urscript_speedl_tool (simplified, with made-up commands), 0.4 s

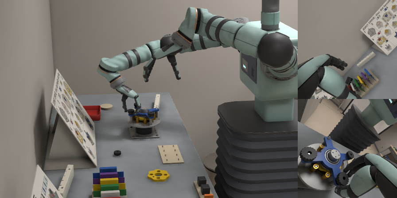R -72 743 1922, 0 100 0, 91 0 -42, 32, tips 13 17 104, 18 62 105, 3 62 105. L 43 455 1464, 0 100 0, 99 0 11, 81, tips 13 10 103, 18 -89 104, 3 -90 105. Base. Camera 859, 0 34 94, 100 0 0

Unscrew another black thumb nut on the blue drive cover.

right: speedl(in_tool([0.002, 0.000, -0.001, 0.02, 0.01, 2.00]), a=5)
right: rq_move(152)
right: set_thumb([0.000, 0.000, 0.000])
right: set_index([0.000, 0.000, 0.000])
right: set_middle([0.000, 0.000, 0.000])
left: speedl(in_tool([0.002, 0.000, 0.000, 0.00, 0.00, 0.00]), a=5)
left: rq_move(0)
left: set_thumb([0.000, 0.000, 0.000])
left: set_index([0.000, 0.000, 0.000])
left: set_middle([0.000, 0.000, 0.000])
set_base([0.000, 0.000, 0.000])
